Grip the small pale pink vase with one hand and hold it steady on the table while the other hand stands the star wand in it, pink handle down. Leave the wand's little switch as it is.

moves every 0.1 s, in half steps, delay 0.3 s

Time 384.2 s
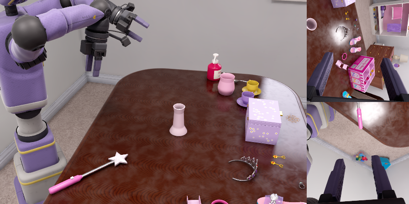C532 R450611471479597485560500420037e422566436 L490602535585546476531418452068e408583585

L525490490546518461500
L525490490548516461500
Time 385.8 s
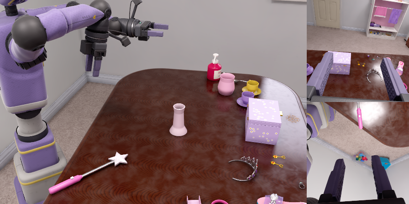C532 R450611471479597485560500420037e422566436 L508597528596501473473500404068e416592573

hold
hold
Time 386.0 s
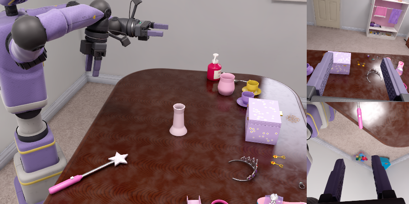C532 R450611471479597485560500420037e422566436 L508597528596501473473500404068e416592573

hold
R496500501 L495500503
R496506501e506508502 L495506503e503510497
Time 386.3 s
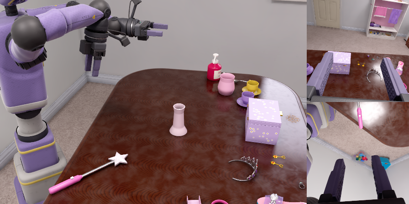C532 R450611471479597485560500420037e422566435 L508597528596501473473500404068e416592573

R496516501e508520502 L496514501e504518495
R498522501e508528502 L496522501e503526497
R498528499e508534502 L496528501e505534497
